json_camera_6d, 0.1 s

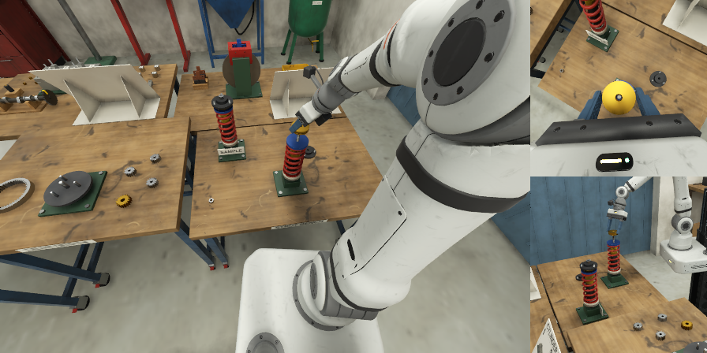R 116 -172 658, -32 23 92, 74 -55 39, 59. Camera 784, 0 -58 -82
{"arm": {"position": [0.116, -0.172, 0.658], "rotation": [-0.591, -0.806, -0.005, 0.741, -0.546, 0.391], "gripper": 0.059}}

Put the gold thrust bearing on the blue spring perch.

{"arm": {"position": [0.115, -0.165, 0.668], "rotation": [-0.591, -0.806, -0.006, 0.741, -0.546, 0.392], "gripper": 0.043}}
